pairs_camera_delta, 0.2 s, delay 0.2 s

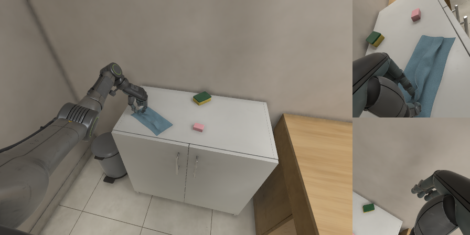R 179 -469 304, 0 71 70, 22 -69 69, 114, tips 18 -13 147, 25 124 148, 5 125 149, -15 125 145, -33 123 122. L -202 -36 957, -9 72 69, -99 1 -13, 5, tips 18 -39 148, 19 -72 149, 7 -52 84, -12 -48 78, -25 -46 70. Head 13 45. Camera 681, 0 -71 -71

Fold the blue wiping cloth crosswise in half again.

R: position x=+0 y=+0 z=+0 | L: position x=+3 y=-4 z=-3 rotation rx=-0.1 ry=-0.7 rz=+2.8 grip=+6 thumb thumb_x=+0 thumb_y=+4 thumb_z=+0 index index_x=-1 index_y=-4 index_z=+0 middle middle_x=+0 middle_y=+0 middle_z=+4 ring ring_x=+0 ring_y=+0 ring_z=+0 little little_x=+0 little_y=+0 little_z=+1
